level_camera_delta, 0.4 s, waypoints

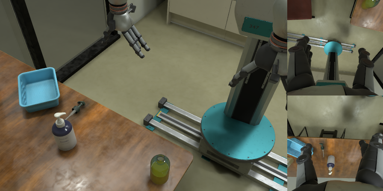R -83 617 850, 0 100 0, 89 0 -45, 126, tips 0 -76 145, 23 97 134, 0 74 147, -23 97 134. L 313 523 521, 0 100 0, -89 0 45, 126, tips 0 76 145, 23 -74 147, 0 -74 147, -23 -74 147. Base. Camera 871, 0 72 69, 100 0 0

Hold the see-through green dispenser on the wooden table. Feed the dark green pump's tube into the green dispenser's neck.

R500500500500500500500t500500500i500505495r500505495 L500500499500500500500 B486396569
